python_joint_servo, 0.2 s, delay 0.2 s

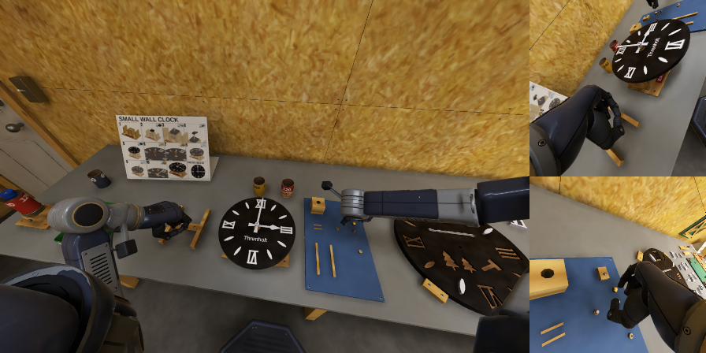R joints 34 100 -127 99 55 -68 125, 511 -247 61, 2 -1 -100, 71 -70 2, 13, tips 18 27 107, 18 66 108, 7 44 74, -10 40 66, -21 39 60. L joints 87 25 -46 126 61 -113 -35, 331 302 144, 0 0 -100, -82 57 0, 0, tips 17 -40 106, 20 -51 108, 7 -44 68, -10 -41 60, -22 -40 55. Torso joints 649. Base. Camera 114 12 633, 70 10 -70, 15 -99 0
right.servo_j([0.601, 1.744, -2.222, 1.735, 0.965, -1.195, 2.189])
right.gripper.move(0.013)
right.move_thumb(0.018, 0.027, 0.107)
right.move_index(0.018, 0.066, 0.108)
right.move_middle(0.007, 0.044, 0.074)
right.move_ring(-0.010, 0.040, 0.066)
right.move_little(-0.021, 0.039, 0.060)
left.servo_j([1.516, 0.430, -0.809, 2.192, 1.061, -1.969, -0.619])
left.gripper.move(0.000)
left.move_thumb(0.017, -0.040, 0.106)
left.move_index(0.020, -0.051, 0.108)
left.move_middle(0.007, -0.044, 0.068)
left.move_ring(-0.010, -0.041, 0.060)
left.move_little(-0.022, -0.040, 0.055)
torso.move(0.649)
base.move(0.000, 0.000, 0.000)

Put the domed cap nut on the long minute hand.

right.servo_j([0.707, 1.654, -2.238, 1.660, 0.842, -1.106, 2.089])
right.move_index(0.018, 0.067, 0.108)
right.move_middle(0.007, 0.043, 0.074)
left.servo_j([1.519, 0.423, -0.813, 2.191, 1.055, -1.967, -0.627])
left.gripper.move(0.001)
left.move_thumb(0.018, -0.042, 0.106)
left.move_index(0.020, -0.049, 0.107)
left.move_middle(0.007, -0.044, 0.067)
left.move_little(-0.021, -0.040, 0.054)
torso.move(0.650)
